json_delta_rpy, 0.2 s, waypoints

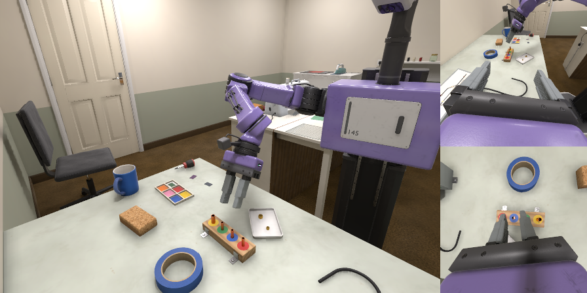R 619 -231 133, 54 2 -84, 5 -100 0, 28. L 585 176 216, 0 -97 -23, -97 6 -22, 94. Camera 1020 73 492, -71 -59 -38, -63 78 -4

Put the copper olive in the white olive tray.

{"right": {"position": {"x": 13.2, "y": 6.9, "z": -45.2}, "rotation": {"roll": 0.0, "pitch": 1.4, "yaw": -0.2}}, "left": {"position": {"x": -0.2, "y": -0.1, "z": 0.5}}}
